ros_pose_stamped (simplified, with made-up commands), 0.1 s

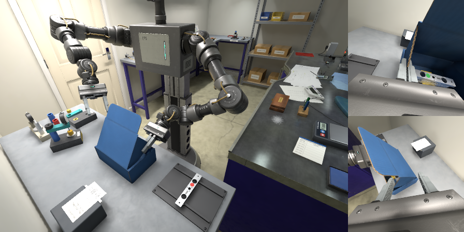R 591 24 227, 40 62 -67, 90 -42 15, 64. L 587 260 108, 94 -6 -33, -6 -100 1, 2. Base. Camera 919 635 597, -69 -45 -56, -53 85 -3
right_pose: {position: {x: 0.5910, y: 0.0241, z: 0.2271}, orientation: {x: -0.755, y: -0.516, z: -0.374, w: 0.156}}
right_gripper: {position: 0.0641}
left_pose: {position: {x: 0.5872, y: 0.2599, z: 0.1080}, orientation: {x: 0.815, y: -0.021, z: 0.579, w: 0.023}}
left_gripper: {position: 0.0019}
base: {forward: 0.0000, left: 0.0000, turn_left: 0.000}

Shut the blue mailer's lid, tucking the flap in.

right_pose: {position: {x: 0.6186, y: 0.0350, z: 0.2550}, orientation: {x: -0.747, y: -0.567, z: -0.300, w: 0.176}}
left_pose: {position: {x: 0.5872, y: 0.2598, z: 0.1079}, orientation: {x: 0.814, y: -0.020, z: 0.580, w: 0.025}}
left_gripper: {position: 0.0000}
